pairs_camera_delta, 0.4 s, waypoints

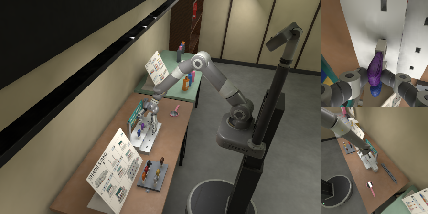R -126 124 1725, -45 88 15, 88 47 -12, 14, tips 0 -20 175, 30 97 176, 0 17 178, -30 98 176. Base. Camera 2100, 3 -81 -58

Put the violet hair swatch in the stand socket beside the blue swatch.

position x=+0 y=+6 z=+3 grip=-14 thumb thumb_x=+0 thumb_y=+5 thumb_z=-2 index index_x=+0 index_y=+0 index_z=+0 middle middle_x=+0 middle_y=-10 middle_z=-4 ring ring_x=+0 ring_y=+0 ring_z=+0 | base forward=+0 left=+0 turn_left=+0.0
